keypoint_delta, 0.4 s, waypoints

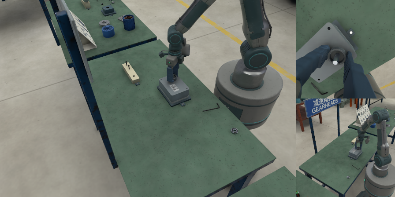R 93 814 966, 1 100 0, 51 0 86, 41. Base. Camera 1717, -5 72 70, 100 6 0

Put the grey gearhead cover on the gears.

R500501500493500486508500513 B500500500
